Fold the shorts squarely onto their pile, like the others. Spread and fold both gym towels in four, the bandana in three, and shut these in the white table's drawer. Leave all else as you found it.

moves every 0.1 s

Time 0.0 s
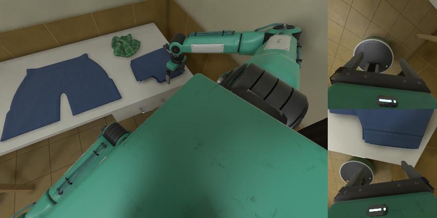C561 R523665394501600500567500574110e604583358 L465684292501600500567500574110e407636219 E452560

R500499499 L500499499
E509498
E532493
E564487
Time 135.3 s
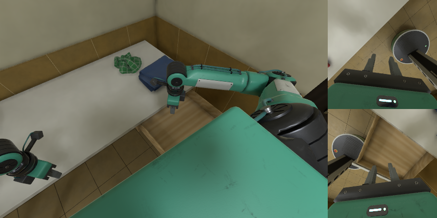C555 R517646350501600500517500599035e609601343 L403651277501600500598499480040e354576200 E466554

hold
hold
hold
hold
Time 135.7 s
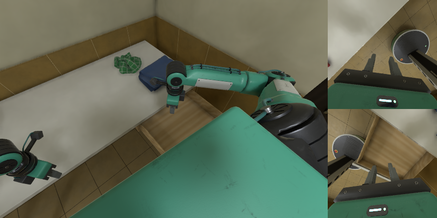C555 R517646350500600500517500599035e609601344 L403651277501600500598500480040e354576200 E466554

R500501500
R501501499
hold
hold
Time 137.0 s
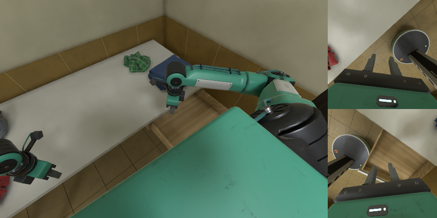C555 R516647350500600500517500599035e608601343 L402651277500600500598500480040e353576200 E466554

B523550507
B525554508
B527558509
B529561509
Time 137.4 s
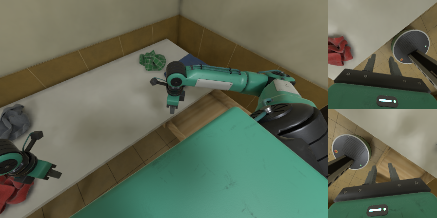C555 R517647350500600500517500599035e609601343 L402651277500600500598500480040e353576200 E466554

B529563509
B529563509
B529562509
B529562509
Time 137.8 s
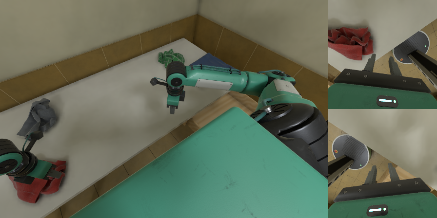C555 R517646350500600500517500599035e609601344 L403651277501600500598499480040e354576200 E466554

B528560509
B526557509
B525554508
B523548507
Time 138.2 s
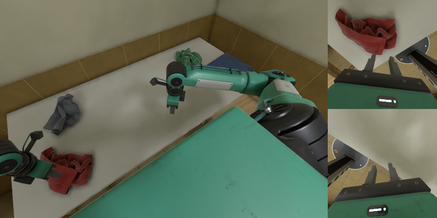C555 R517646350501600500517500599035e610601343 L403652277501600500598499480040e355576200 E466554

B520543506
B517537506
B514531505
B511523503
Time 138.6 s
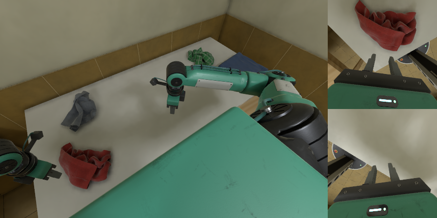C555 R517646350501600500517500599035e610601344 L403652277501600500598499480040e355576200 E466554

B507516502
B504508501
hold
hold
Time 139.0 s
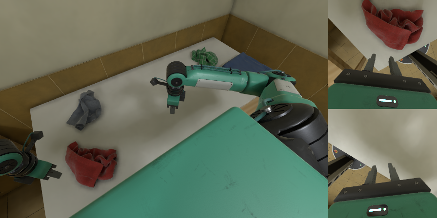C555 R517646350500600500517500599035e610601344 L403651277501600500598499480040e355576200 E466554

hold
hold
hold
hold
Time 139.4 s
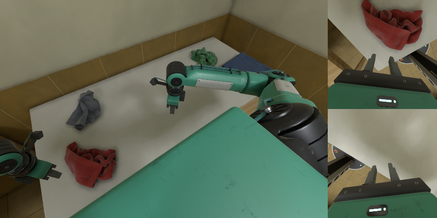C555 R517647350500600500517500599035e609601343 L403651277501600500598499480040e354576200 E466554

hold
hold
E508500
E531502
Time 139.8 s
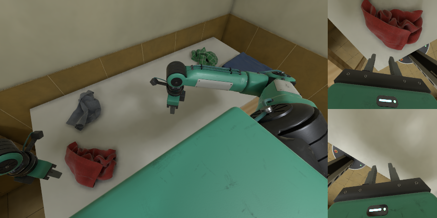C555 R518647350500600500518500598035e610601343 L403651278501600500598500479040e354576201 E466554

E564504
E596506
E616508
E620508
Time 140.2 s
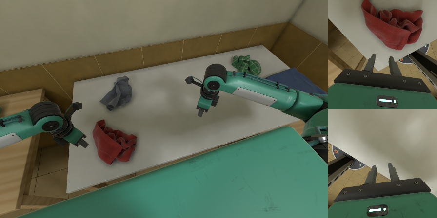C556 R558646339500600500550500587035e642601301 L425651311501600500585499447040e352576255 E486556

E605507
E574505
hold
hold
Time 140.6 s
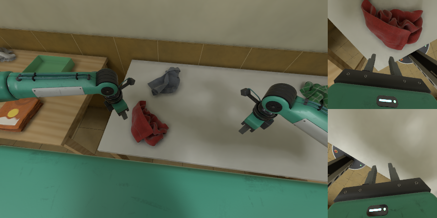C558 R593646313500600500578500562035e658600247 L460651335501600500560499420040e372576310 E507557

hold
hold
hold
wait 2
R490501498503494499500 L501499506500503500496
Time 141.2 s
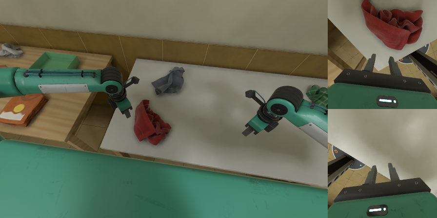C558 R595646312500600500580500561035e658600244 L462650336501600500558499419040e373576313 E509557

R479502496506489497500 L503499512500505500500
R475503496508487497500 L503500515499506500500
R475503497508487497500 L503500515499506500500
R475504497508487497500 L504500514500506500500
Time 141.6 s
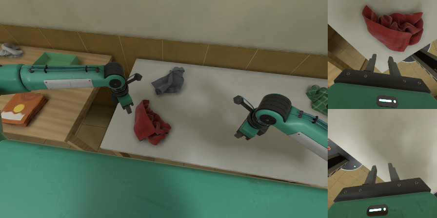C558 R585647311504599511567490574035e655605247 L463651343501600499551498414036e376575315 E509557

R474504498507487497500 L504500513500506499500
R474504498507487497500 L504500513499506499500
R474504499508487497500 L504501514499506500500
R473505499508487497500 L504501514500507500500
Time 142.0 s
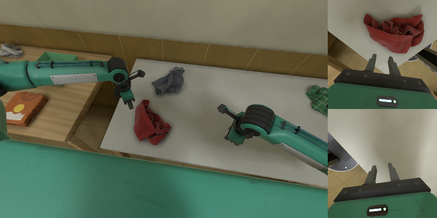C558 R574649310505597523550478584035e650611251 L465651349501600497543497410036e379576318 E509557

R473505499507487497500 L505500513500507500500
R472505499507487497500 L505501513500506500500
R471506500508487497500 L505501513500506500500
R471506500508487497500 L505501513499506500500
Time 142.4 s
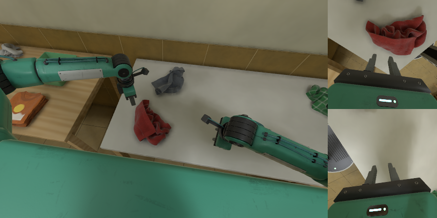C558 R561652310504594535531466589035e643618256 L467652355501600497533497406036e383576321 E509557

R471506500507487497500 L505501513499506500500
R471506500507488498500 L506502512500506499500e510499508
R471506500508487498500 L505502512500506499500
R471506500508487497500 L505502512500506500500
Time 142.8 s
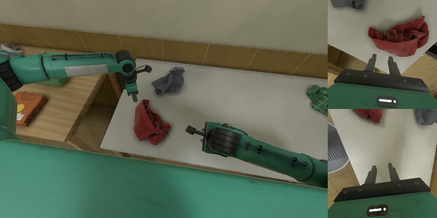C558 R548655311500589546512455588035e636624260 L469653361501600495524495403036e387576324 E509557

R470506501507487497500 L506503511500506500500
R469507501507487497500 L506503512499506500500
R469507500507488497500 L506503512499506500500
R469507501508489499500 L506504512500507500500
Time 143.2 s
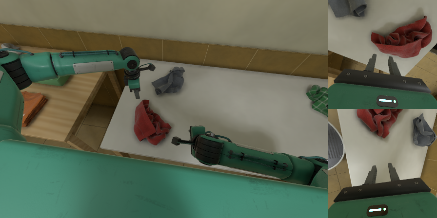C558 R535658311494584554493445583035e628629265 L472655367501600494515494401036e391577327 E509557

R468507502508490501500 L507506511500508500500
R468507502508492502500e484507508 L507509511500508500500
R467508503508493502500 L507512511501508500500
R467509505508493502500 L507515511501508500500
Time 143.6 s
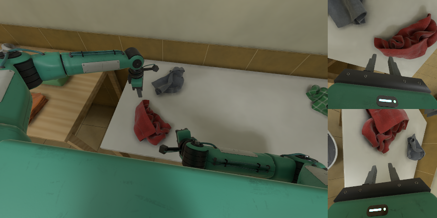C558 R520662313485576563484435574035e620633269 L475659372500600494503494400036e397579330 E509557

R465509505508492503500 L507518511500508500500
R465509506508492503500 L507521511500508500500
R465509507508492503500 L508522511501508500500
R464510507508492502500e479506509 L508521511501508500500
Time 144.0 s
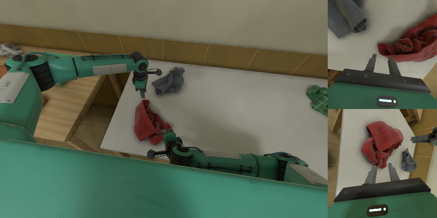C558 R505666316475567569478426564035e611637271 L478669378500600494490494401036e404584332 E509557

R467509506508493502500e480505509 L508520509500507500500
R480505503505496502500 L505512505500504500500
R494501500 L502503501
hold
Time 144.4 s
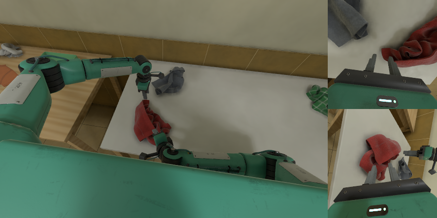C558 R495669318469561572476421556035e605639273 L480674380499600494483494402036e409587333 E509557

hold
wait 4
R501499499
hold
hold
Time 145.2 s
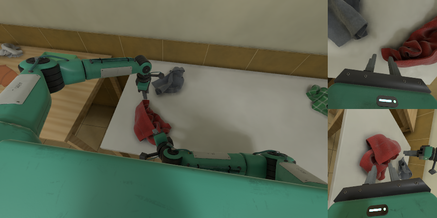C558 R496669318469562572476421556035e605639273 L480674381499600494484494402036e409587333 E509557

R499503502 L501502498
R498506504 L502505498
R498507505 L502507498
R498507504 L501507497e506502502
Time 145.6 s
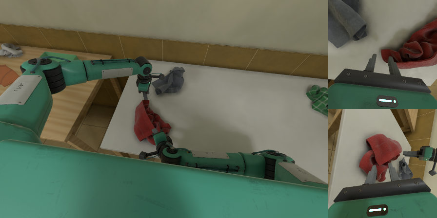C558 R495671320469562572476421556035e605639273 L481677380499600494484494402036e409588333 E509557

R498507504 L501507497
R498507504 L502507498500500500500
R498507505 L501508497
R498507505 L501508497
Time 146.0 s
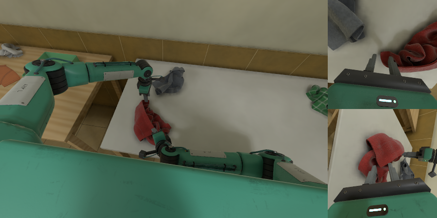C558 R494675322469561572476421556035e603640273 L481681379499600494484494402036e411590333 E509557

R498507505 L501509498
R498508505 L501509498
R498506505 L500508497
R498504506 L500508497
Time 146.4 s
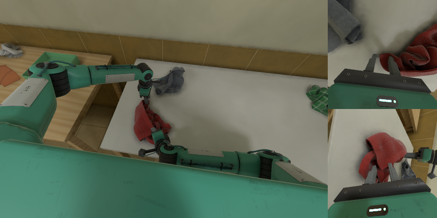C558 R493679325469562572476421556035e602640274 L481685379499600494484494402036e412592333 E509557

R497502507 L500507498
R496502508 L500505499
R496501508 L500503499
R497500508 L500502499
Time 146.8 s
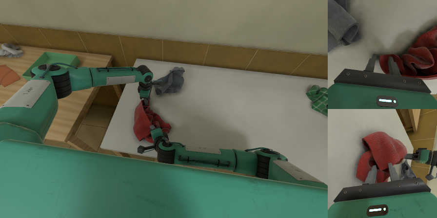C558 R491680329469561572476421556035e600640275 L481688378499600494484494402036e412593332 E509557

L500501499
R499499501
R500499499
hold
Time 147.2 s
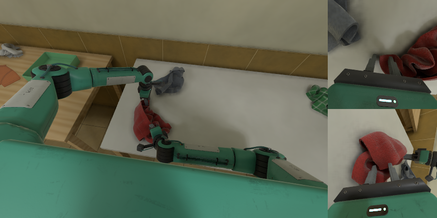C558 R490680330469562572476421556035e599640276 L481688379499600494484494402036e412594333 E509557

hold
hold
R500500499500500500497 L500500497499501500497
L500500495498501500496
R500501499 L500500495497500501500
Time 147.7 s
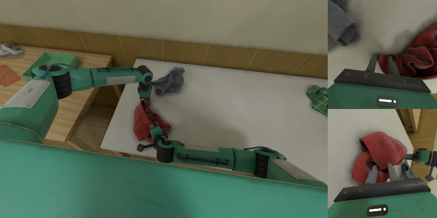C558 R490680330469562572476421557032e599640276 L481688378499600491483491402032e413594332 E509557

R500501499500500500497 L500499495497500501497
L500499496
R501500499500500500497 L500500496498500500497
hold
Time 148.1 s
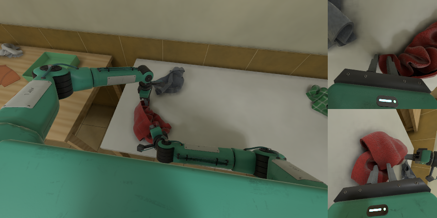C558 R491681330469562572475421557026e599640276 L481688376498599488483488402026e413594333 E509557

R500500499500500500497 L500499497498500501497
L500500496497500501500
R500500499501500500497 L500500497497500500497
L500500497498500500500
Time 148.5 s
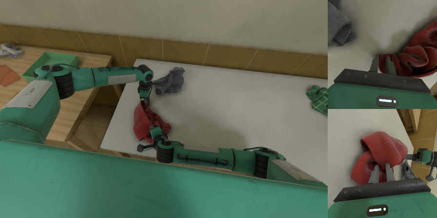C558 R490681330469561573475421556020e599640276 L481688376498599484483484403020e414594333 E509557

R501500499500500500497 L500500497498500501497
hold
R501499500500500500497 L500500499499500500497
hold
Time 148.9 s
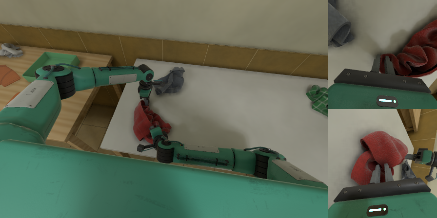C558 R491681330469561572475421556014e599640276 L481688375497598482483482403014e415595333 E509557

R500499499500500500497 L500500499500500500497
hold
R500499499500500500497 L500499499500500500497
hold
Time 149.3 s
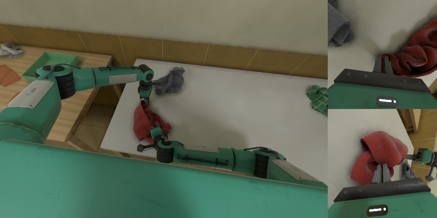C558 R490681330469562572475421556005e599640276 L481688375497598482483482403007e415595333 E509557

R500499499500500500497 L500500500501500500497
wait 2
L500500499
hold
L500500499500500500504
hold
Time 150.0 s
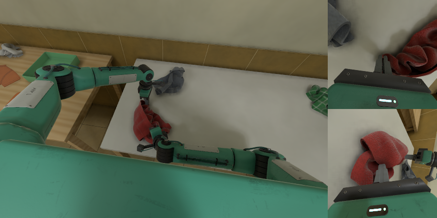C558 R490681330469562572475421556000e599640276 L481688375497598482483482403003e415595333 E509557

hold
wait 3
R504490487500500500540e506498500 L500496499
R508481475500500500540e512498496 L500492498
R511478473500500500540 L500488497
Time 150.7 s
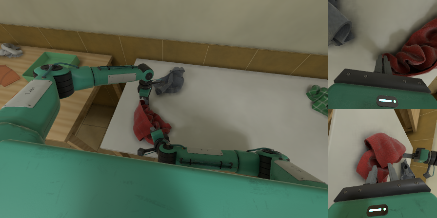C558 R493676323469562572475421557043e602639275 L480686375497598483483482403003e414594333 E509557

R512480477 L501486497501499500500
R514481482 L502482497502493500500e494490502
R518482486500499500500 L502479497504486501500
R524482489500498500500 L503476497505483501500
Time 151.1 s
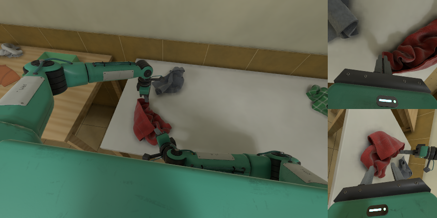C558 R500667316468562572475422557050e608638272 L481678374499599487497487401003e410589333 E509557

R529482491499498500500 L505473496505483500500
R532483493e533481497 L506469495505483500500
R533484495500499499500 L506468495505483501500
R533486496500498499500 L506468495505483501500
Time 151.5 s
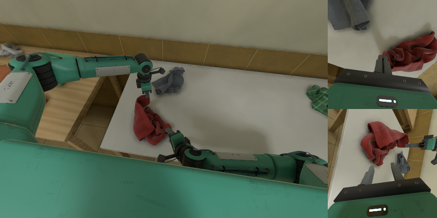C558 R514661314467563570473422557050e623631270 L483665373500600494523494403003e405584333 E509557

R531488497499498500500 L507469494505483500500
R527490498499499500500 L507470495504483500500e497487502
R522492499500499499500 L506473495504483500500e498487502
R518494499 L507476494503483499500
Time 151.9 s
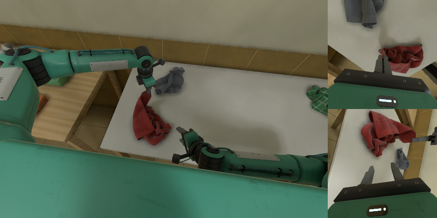C558 R525657313466564569471423557050e635622266 L486653371501600501547501412003e402579333 E509557

R516496500499499500500 L507476494503482498500
R515496500499499500500 L507477494503482498500
R514496499 L508476495502483497500
R513496499500499499500 L509477494502483497500
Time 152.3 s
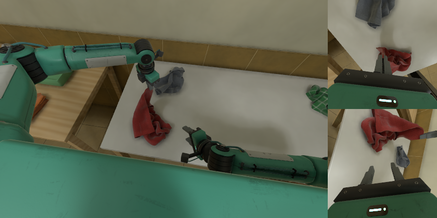C558 R531655314465565568470424557050e642616263 L490643369504600505569501428003e401576333 E509557

R513496499 L509477494503482498500
R512497499499499500500 L509478494503482498500e505491504
R512497500499499500500 L509479494502483498500
R512497500 L509479494502483497500
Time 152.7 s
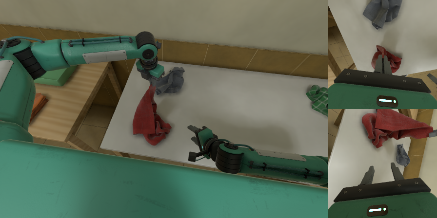C558 R537654314464566567469424558050e647611260 L494633366504599510586501448003e402573334 E509557

R511498500500499500500 L510479494502482497500
R510497500 L510479494503482498500
R510497500500499499500 L510479494503483498500
R510497499499499499500 L509480494503483498500
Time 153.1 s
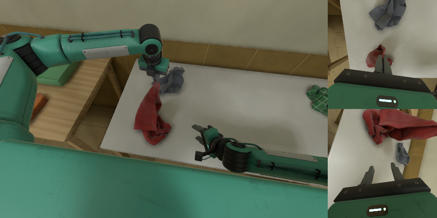C558 R542653314464566566467425557050e651606257 L498624364504599516596500473003e404570336 E509557

R510498499499499500500 L508481494502482497500
R510498500 L509481493502482497500
R511498500500499499500 L510481493502483497500e510492505
R510497500 L509482494503483496500
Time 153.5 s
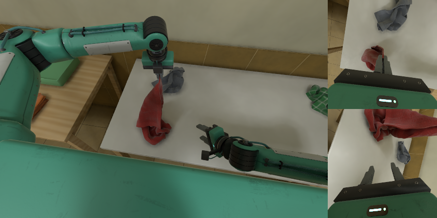C558 R547653314463567565466426558050e654601254 L502616362504598520600496500003e408568337 E509557

R510497500499499500500 L509482494503483494500
R510498500499499500500 L509482494503484493500
R510498500 L509482495503483493500
R510498500500499499500 L510483494502483494500
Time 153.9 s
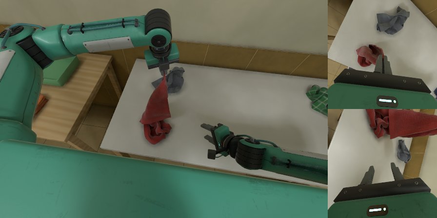C558 R551652315463567564466426558050e658597251 L507609360507596526596486525003e410566338 E509557

R510498500 L510482494502484494500
R510498500499499500500 L510483494503484494500
R509498500499499500500 L509483494503483493500e508495503
R509498500 L509484494503483493500e509495503
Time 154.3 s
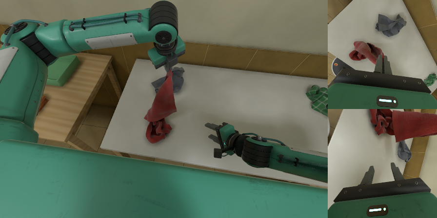C558 R556652315462568562464427558050e660592248 L511602358509594532585476547003e414565340 E509557

R509498500500499500500 L509484494503484494500e512495504
R508498499499498500500 L510485494502484494500e513495504
R508498500 L510484494502483493500
R508498501500499499500 L509484494503483493500
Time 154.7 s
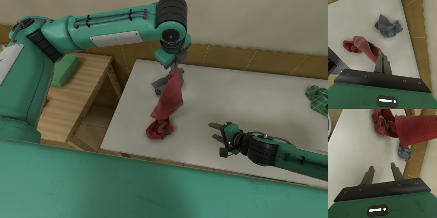C558 R560652316461569561463427558050e662588245 L516596355509592537568467566003e419563342 E509557

R508499500 L508487493503484494500
R508498500500499499500 L509485494503484494500
R507499500 L509486494503485494500
R504499500 L505492496502490496500
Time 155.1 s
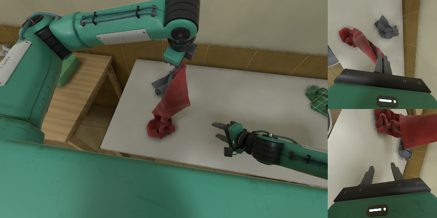C558 R563652316461569561462428558050e663585243 L520591353508590543548459577003e426562343 E509557

hold
hold
hold
hold
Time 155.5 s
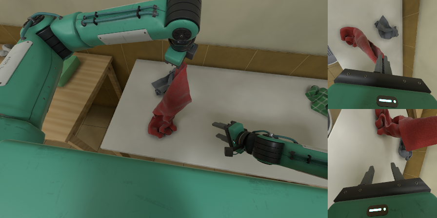C558 R564652316461569561462428558050e664584242 L520591353507590543547459578003e427562343 E509557

hold
L499499498
R498500498499500500500 L498499498
hold
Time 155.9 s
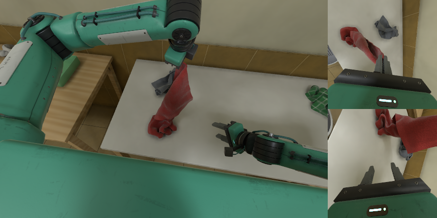C558 R563652316461570560462428558050e663584243 L520591353507590543547459578003e426562343 E509557

hold
hold
hold
hold
